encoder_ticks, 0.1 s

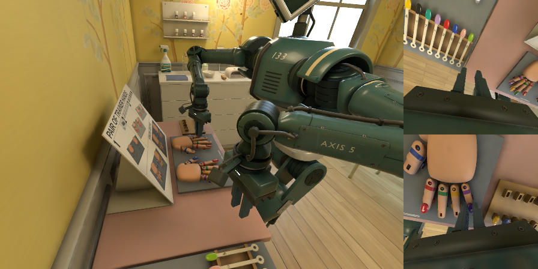R joints 86 45 -112 128 71 -73 60, 315 -154 36, 0 -1 -100, 44 -90 1, 11. L joints 69 87 -72 125 88 -89 51, 335 365 144, 0 -1 -100, 22 -97 1, 21. Torso joints 391. Base. Camera 495 621 488, -21 -84 -50, -97 22 4
3021,2556,771,3505,2860,1217,2736,11,2839,3032,1230,3471,3049,1041,2631,21,391,0,0,2048

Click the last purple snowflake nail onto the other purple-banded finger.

3020,2556,770,3505,2859,1217,2736,0,2839,3031,1230,3471,3049,1040,2631,21,391,0,0,2048
